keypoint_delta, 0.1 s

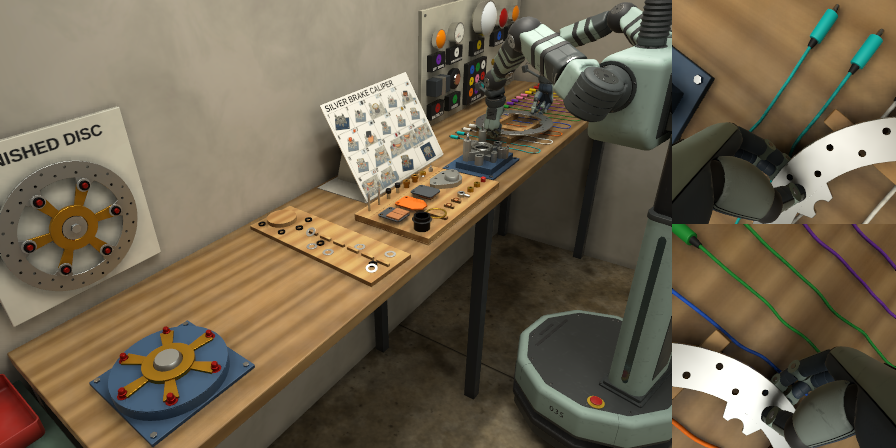R 702 627 1883, -57 70 -44, 55 72 42, 2, tips 13 33 102, 23 48 105, 5 47 105, -9 34 52. L 521 628 1723, 50 71 50, 49 -71 51, 3, tips 11 -33 103, 17 -50 105, 4 -48 106, -8 -34 51. Base. Camera 1511, -4 49 87, 100 8 0

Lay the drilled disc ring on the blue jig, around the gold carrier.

R500470499503504503498498500t504525486i494483492m499483490r500500498 L500469500495506497500499501t506470484i500517493m500516490r500500498 B500500500
